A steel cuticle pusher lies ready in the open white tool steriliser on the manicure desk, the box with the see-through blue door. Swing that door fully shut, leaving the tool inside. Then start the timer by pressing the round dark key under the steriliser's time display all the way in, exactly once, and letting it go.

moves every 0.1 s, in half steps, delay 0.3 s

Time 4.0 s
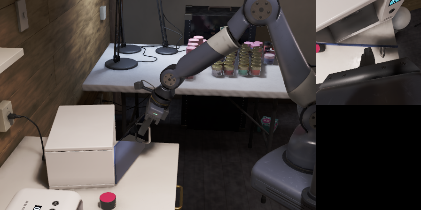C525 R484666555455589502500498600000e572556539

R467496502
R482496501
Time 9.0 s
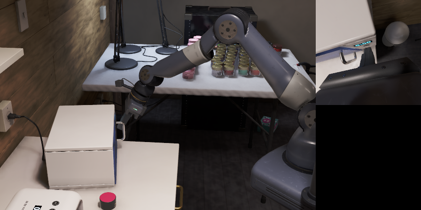C525 R469675580450587496492500600000e560571555

hold
R523490501500500500540
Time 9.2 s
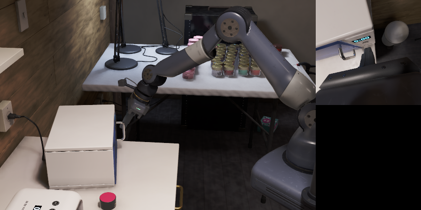C525 R470675580450587496492500600000e560571555

R547482504500500500540
R561470507500500500540
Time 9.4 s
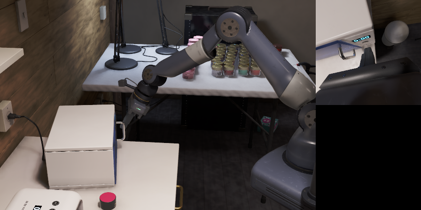C525 R470675580450587496492500600000e560571555

R564462505500500500540
R562454504500500500540
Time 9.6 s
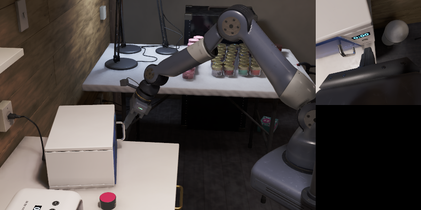C525 R475673580450587496492500600008e563568555

R556446504500500500540
R547440502500498500540
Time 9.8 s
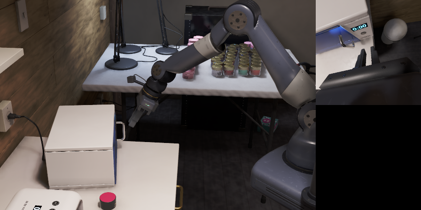C525 R482670581450587496492500600026e568563555

R540436502500500500540
R537434503499500498540
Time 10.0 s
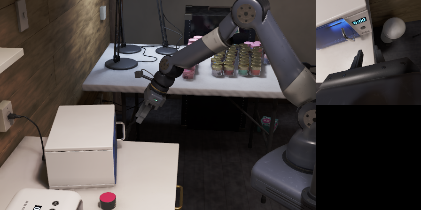C525 R488664582450586496492500600044e574558553

R532436503499500498540
R528448502500500500539
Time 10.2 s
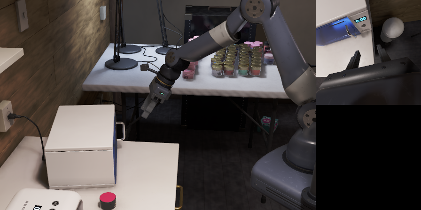C525 R492657582450586496492500600062e580554551

R521460502
R511478501
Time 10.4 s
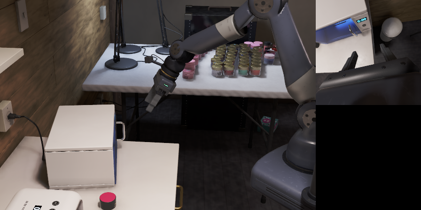C525 R495650582450587495492500600080e585551549

hold
hold
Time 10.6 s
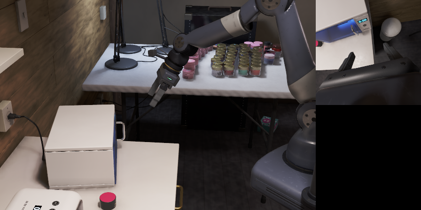C525 R497647582450587496492500600093e587550549

hold
hold
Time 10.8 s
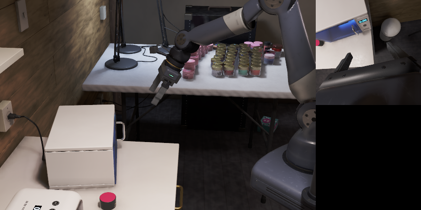C525 R498645582450587496492500600110e589548548

hold
hold
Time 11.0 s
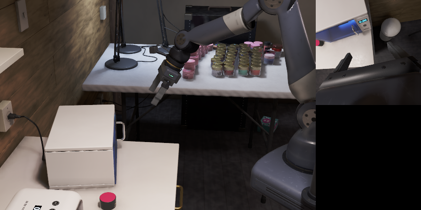C525 R498645582450587496492500600110e589549548

R502500499
hold
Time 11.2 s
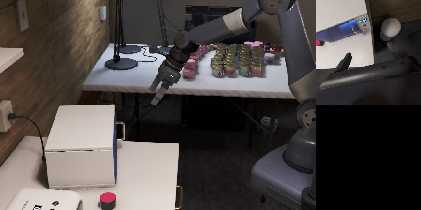C525 R498645582450587496492500600110e588549548

hold
hold
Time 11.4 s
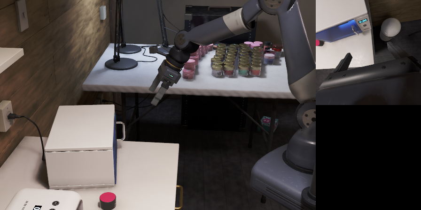C525 R498645582450587496492500600110e588549548

hold
hold
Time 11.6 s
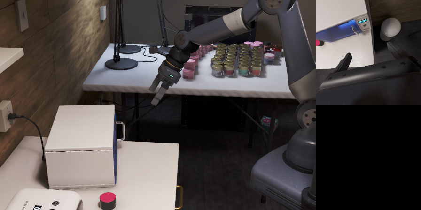C525 R498645582450587496492500600110e588549548

done
